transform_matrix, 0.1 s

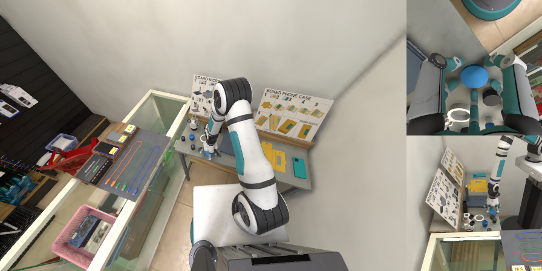R 486 107 15, 0 0 -100, 41 91 0, 71, tips 0 -44 147, 42 -14 146, 26 35 146, -26 35 146, -41 -13 146. Base. Camera 15 184 927, 57 -3 -82, -5 -100 0
matrix: -0.914 0.406 -0.001 0.486 0.406 0.914 0.003 0.107 0.003 0.003 -1.000 0.015; gripper: 0.071; thumb: 0.000 -0.044 0.147; index: 0.042 -0.014 0.146; middle: 0.026 0.035 0.146; ring: -0.026 0.035 0.146; little: -0.041 -0.013 0.146
base: 0.000 0.000 0.000

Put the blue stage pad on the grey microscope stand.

matrix: -0.914 0.405 -0.002 0.486 0.405 0.914 0.004 0.107 0.003 0.003 -1.000 0.014; gripper: 0.064; thumb: 0.000 -0.039 0.147; index: 0.038 -0.012 0.146; middle: 0.023 0.031 0.146; ring: -0.023 0.031 0.146; little: -0.037 -0.012 0.146
